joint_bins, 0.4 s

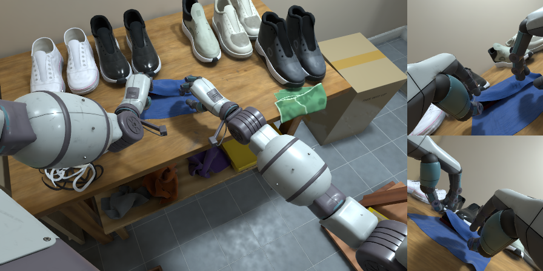R joints 19 1 -16 96 -6 -16 12, 744 -8 807, 68 21 -70, 69 12 71, 15, tips 21 41 153, 30 75 155, 6 76 155. L joints 103 35 -138 93 137 46 -33, 795 110 826, 54 -27 -80, -73 34 -60, 15, tips 21 -40 153, 30 -75 155, 6 -75 154. Torso joints 520. Base. Camera 169 220 1495, 50 -25 -83, -43 -90 1

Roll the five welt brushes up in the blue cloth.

128 128 128 128 128 128 128 31 128 128 128 128 128 128 128 128 128 153 127 116 126 133 64 127 32 128 128 128 128 128 128 128 128 128 128 128 128 128
